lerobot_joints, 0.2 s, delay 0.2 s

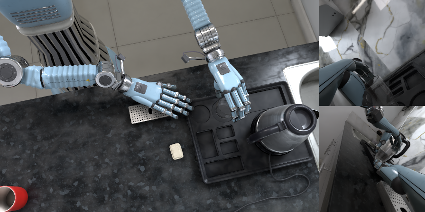R joints 68 -4 -75 68 27 -36 40, 444 363 -17, 6 10 -99, 48 87 12, 54, tips 57 140 60, 29 205 86, 5 218 92, -20 207 87, -45 175 77. L joints -6 66 7 86 53 -10 15, 545 578 86, 46 9 -88, -87 -17 -47, 104, tips 16 -29 126, 25 -149 127, 6 -149 128, -11 -150 123, -28 -152 106. Torso joints 411. Camera 764 287 1055, -27 6 -96, 21 98 1
{"right_j1.pos": 68.0, "right_j2.pos": -4.2, "right_j3.pos": -75.0, "right_j4.pos": 67.6, "right_j5.pos": 27.2, "right_j6.pos": -36.5, "right_j7.pos": 40.3, "right_grip.pos": 50, "right_thumb_x.pos": 56.8, "right_thumb_y.pos": 140.3, "right_thumb_z.pos": 60.3, "right_index_x.pos": 29.0, "right_index_y.pos": 204.6, "right_index_z.pos": 86.2, "right_middle_x.pos": 4.7, "right_middle_y.pos": 217.7, "right_middle_z.pos": 91.9, "right_ring_x.pos": -19.8, "right_ring_y.pos": 206.7, "right_ring_z.pos": 86.5, "right_little_x.pos": -44.6, "right_little_y.pos": 175.4, "right_little_z.pos": 76.6, "left_j1.pos": -5.8, "left_j2.pos": 66.4, "left_j3.pos": 7.3, "left_j4.pos": 85.7, "left_j5.pos": 52.6, "left_j6.pos": -9.5, "left_j7.pos": 15.0, "left_grip.pos": 96, "left_thumb_x.pos": 16.2, "left_thumb_y.pos": -28.6, "left_thumb_z.pos": 126.3, "left_index_x.pos": 24.9, "left_index_y.pos": -149.2, "left_index_z.pos": 127.4, "left_middle_x.pos": 6.1, "left_middle_y.pos": -149.1, "left_middle_z.pos": 127.6, "left_ring_x.pos": -11.5, "left_ring_y.pos": -149.7, "left_ring_z.pos": 122.6, "left_little_x.pos": -27.5, "left_little_y.pos": -152.2, "left_little_z.pos": 106.1, "t1.pos": 411.3}

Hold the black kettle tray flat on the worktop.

{"right_j1.pos": 69.0, "right_j2.pos": -4.6, "right_j3.pos": -75.6, "right_j4.pos": 66.4, "right_j5.pos": 30.1, "right_j6.pos": -37.1, "right_j7.pos": 39.1, "right_grip.pos": 49, "right_thumb_x.pos": 56.8, "right_thumb_y.pos": 140.3, "right_thumb_z.pos": 60.3, "right_index_x.pos": 30.0, "right_index_y.pos": 200.6, "right_index_z.pos": 92.2, "right_middle_x.pos": 4.8, "right_middle_y.pos": 217.9, "right_middle_z.pos": 92.1, "right_ring_x.pos": -18.7, "right_ring_y.pos": 202.2, "right_ring_z.pos": 93.8, "right_little_x.pos": -44.6, "right_little_y.pos": 175.4, "right_little_z.pos": 76.6, "left_j1.pos": -5.8, "left_j2.pos": 67.0, "left_j3.pos": 16.4, "left_j4.pos": 94.8, "left_j5.pos": 48.7, "left_j6.pos": -22.5, "left_j7.pos": 19.8, "left_grip.pos": 97, "left_thumb_x.pos": 15.9, "left_thumb_y.pos": -28.1, "left_thumb_z.pos": 127.0, "left_index_x.pos": 25.0, "left_index_y.pos": -149.3, "left_index_z.pos": 127.5, "left_middle_x.pos": 6.0, "left_middle_y.pos": -149.9, "left_middle_z.pos": 127.5, "left_ring_x.pos": -11.4, "left_ring_y.pos": -150.4, "left_ring_z.pos": 122.4, "left_little_x.pos": -27.6, "left_little_y.pos": -153.1, "left_little_z.pos": 105.8, "t1.pos": 411.2}
